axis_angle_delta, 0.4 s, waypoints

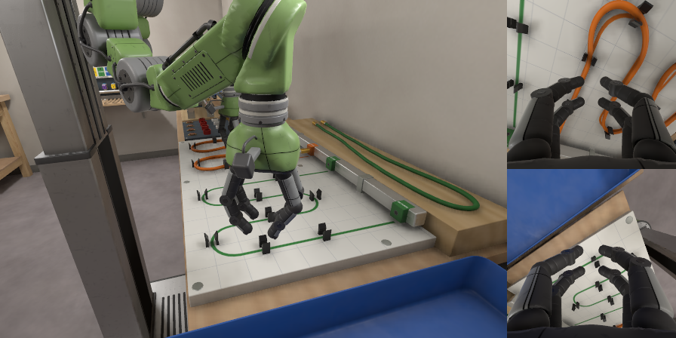R 247 -494 71, -1 4 -100, -86 52 3, 22, tips 18 -19 147, 18 19 147, -18 19 147, -18 -19 147. L 308 -17 31, 0 0 -100, -37 93 -1, 22, tips 19 20 146, 18 -19 146, -18 -19 146, -18 19 146. Base. Camera 150 -815 299, 24 89 -40, 96 -27 -3

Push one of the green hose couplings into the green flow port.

right position: 10.0 7.0 -0.4; rotation: 0.23 0.50 0.84 5.9; gripper: 2.2; index: 0.0 0.0 0.0; middle: 0.0 0.0 0.0; ring: 0.0 0.0 0.0
left position: 9.0 4.2 1.2; rotation: 0.00 0.02 1.00 14.7; gripper: 2.4; thumb: 0.0 0.1 0.1; index: 0.0 -0.2 0.1; middle: 0.0 -0.2 0.1; ring: 0.0 0.2 0.1
base: 0.0 0.0 0.0
